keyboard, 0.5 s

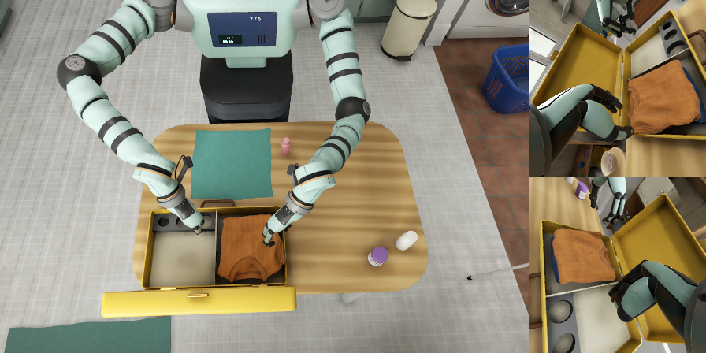R -170 829 291, -5 100 7, 63 9 -77, 0, tips 18 37 68, 15 40 104, 5 36 62. L 40 835 267, 6 99 -12, 79 2 61, 35, tips 13 -17 104, 18 -64 105, 3 -67 105. Base. Camera 981, 0 89 46, 100 -1 0

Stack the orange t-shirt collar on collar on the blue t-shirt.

L> a22 f31 s19 k9 e17 l1 thumb 0 3 0 index 0 -1 0 middle 0 1 0
